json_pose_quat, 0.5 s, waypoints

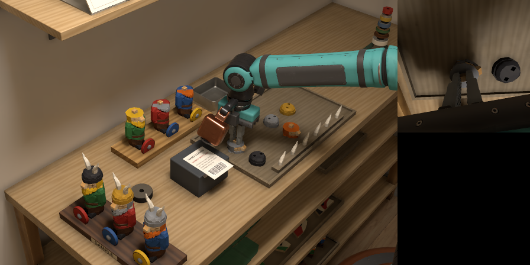R 598 223 44, 0 0 -100, -96 -27 0, 11. Base. Camera -241 1190 1043, 57 -55 -61, -68 -73 3
{"arm": {"position": [0.598, 0.223, 0.044], "rotation": [0.001, 0.798, -0.602, 0.002], "gripper": 0.011}, "base": [0.000, 0.000, 0.000]}

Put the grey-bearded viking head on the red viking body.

{"arm": {"position": [0.734, 0.296, 0.147], "rotation": [0.002, 0.764, -0.645, 0.002], "gripper": 0.000}}
